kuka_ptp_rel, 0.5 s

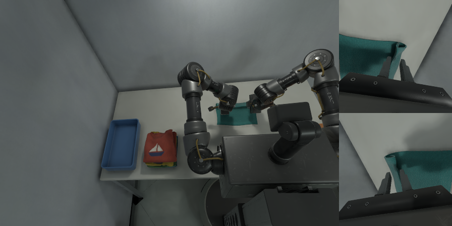R joints 109 5 -124 120 -62 -29 113, 518 -82 55, 53 4 -85, -85 2 -53, 24. L joints 109 6 -124 120 -60 -30 108, 521 82 56, 52 -7 -85, 85 -2 53, 25. Torso joints 635. Base. Camera -182 278 1074, 55 13 -83, 1 -99 -14

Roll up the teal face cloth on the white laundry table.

R: PTP_REL {A1 -0.18, A2 2.61, A3 3.49, A4 -15.95, A5 1.76, A6 26.66, A7 -16.15}
R: GRIP(27.4)
L: PTP_REL {A1 -0.20, A2 1.40, A3 3.32, A4 -16.25, A5 0.73, A6 27.08, A7 -14.55}
L: GRIP(27.7)
